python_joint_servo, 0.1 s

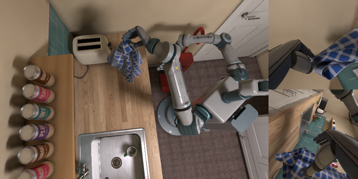R joints 79 39 113 104 -39 -51 -103, 504 108 396, 56 74 -36, -79 62 4, 91, tips 15 -6 122, 21 100 120, 4 101 123, -13 101 120, -28 99 100. L joints 170 28 37 71 -51 -61 -18, 612 276 726, 61 64 -46, -75 66 -7, 0, tips 18 -44 121, 21 -58 122, 3 -48 123, -13 -48 119, -28 -50 106. Torso joints 791. Camera 313 505 1358, 16 -15 -98, -68 -74 0
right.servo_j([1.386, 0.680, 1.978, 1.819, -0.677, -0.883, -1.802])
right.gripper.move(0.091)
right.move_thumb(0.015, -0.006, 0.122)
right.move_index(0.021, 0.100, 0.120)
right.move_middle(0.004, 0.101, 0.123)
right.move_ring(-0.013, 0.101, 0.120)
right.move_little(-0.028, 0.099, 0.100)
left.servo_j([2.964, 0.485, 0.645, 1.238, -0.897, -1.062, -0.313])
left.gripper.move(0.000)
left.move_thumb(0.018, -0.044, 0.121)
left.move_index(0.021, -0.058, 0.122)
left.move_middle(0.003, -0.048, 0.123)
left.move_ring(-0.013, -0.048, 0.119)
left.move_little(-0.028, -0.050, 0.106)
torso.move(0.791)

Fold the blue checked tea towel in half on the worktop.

right.servo_j([1.247, 0.666, 2.085, 1.801, -0.564, -0.887, -1.900])
right.gripper.move(0.070)
right.move_thumb(0.015, 0.004, 0.122)
right.move_index(0.021, 0.089, 0.123)
right.move_middle(0.004, 0.091, 0.123)
right.move_ring(-0.013, 0.090, 0.120)
right.move_little(-0.028, 0.091, 0.103)
left.servo_j([2.967, 0.471, 0.652, 1.222, -0.899, -1.071, -0.328])
left.move_thumb(0.020, -0.074, 0.103)
left.move_index(0.020, -0.043, 0.117)
left.move_middle(0.006, -0.037, 0.118)
left.move_ring(-0.013, -0.049, 0.119)
